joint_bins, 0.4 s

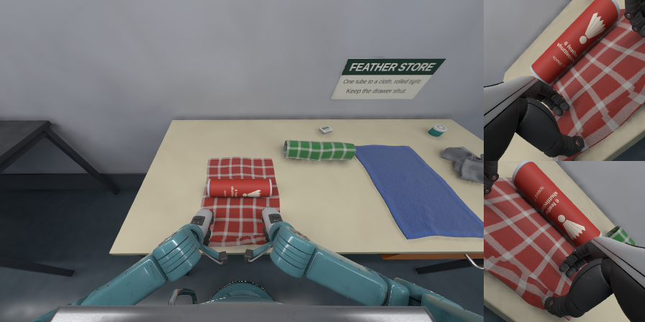R joints 17 26 -62 132 -12 -96 63, 324 -82 824, 0 0 -100, 100 1 0, 47, tips 15 16 124, 21 78 125, 4 79 125. L joints 7 27 -52 135 -14 -93 55, 316 110 824, -1 0 -100, -100 -1 1, 48, tips 15 -16 124, 21 -78 126, 5 -79 125. Torso joints 319. Base. Head 0 49. Camera 142 0 1372, 66 0 -75, 0 -100 0

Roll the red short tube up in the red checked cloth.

127 128 128 126 127 131 129 130 128 128 128 128 129 128 128 128 128 130 130 125 126 129 129 132 129 128 128 128 128 128 128 128 128 128 128 128 128 128 128 128
